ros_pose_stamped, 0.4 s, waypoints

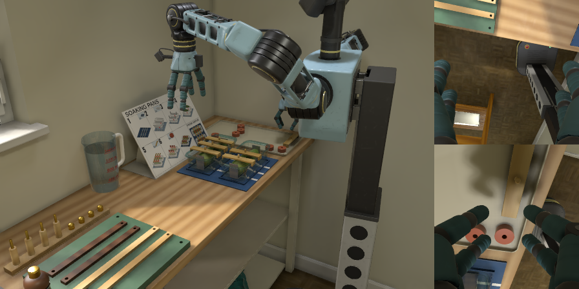R 275 -450 104, 0 1 -100, -100 -5 0, 35, tips 18 -26 131, 19 25 131, -19 26 131, -19 -26 131. L 384 339 465, 0 0 -100, 0 -100 0, 112, tips 19 66 131, 19 -66 131, -19 -66 131, -19 66 131. Base. Camera -126 1341 824, 35 -84 -41, -92 -38 -2
right_pose: {position: {x: 0.2750, y: -0.4503, z: 0.1039}, orientation: {x: -0.726, y: 0.688, z: 0.001, w: 0.002}}
right_gripper: {position: 0.0347}
right_thumb: {thumb_x: 0.0184, thumb_y: -0.0257, thumb_z: 0.1311}
right_index: {index_x: 0.0186, index_y: 0.0252, index_z: 0.1308}
right_middle: {middle_x: -0.0186, middle_y: 0.0256, middle_z: 0.1312}
right_ring: {ring_x: -0.0186, ring_y: -0.0262, ring_z: 0.1306}
left_pose: {position: {x: 0.3842, y: 0.3391, z: 0.4655}, orientation: {x: 1.000, y: 0.000, z: -0.001, w: 0.000}}
left_gripper: {position: 0.1117}
left_thumb: {thumb_x: 0.0186, thumb_y: 0.0661, thumb_z: 0.1310}
left_index: {index_x: 0.0186, index_y: -0.0661, index_z: 0.1310}
left_middle: {middle_x: -0.0186, middle_y: -0.0661, middle_z: 0.1310}
left_ring: {ring_x: -0.0186, ring_y: 0.0661, ring_z: 0.1310}
base: {forward: 0.0000, left: 0.0000, turn_left: 0.000}

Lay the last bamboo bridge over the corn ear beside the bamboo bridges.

right_pose: {position: {x: 0.2616, y: -0.4914, z: 0.0671}, orientation: {x: -0.659, y: 0.752, z: 0.000, w: 0.003}}
right_thumb: {thumb_x: 0.0184, thumb_y: -0.0259, thumb_z: 0.1311}
right_index: {index_x: 0.0186, index_y: 0.0253, index_z: 0.1307}
right_middle: {middle_x: -0.0186, middle_y: 0.0255, middle_z: 0.1312}
right_ring: {ring_x: -0.0186, ring_y: -0.0260, ring_z: 0.1306}
left_pose: {position: {x: 0.3846, y: 0.3390, z: 0.4653}, orientation: {x: 1.000, y: 0.000, z: -0.001, w: 0.000}}
base: {forward: 0.0000, left: -0.0003, turn_left: 0.000}
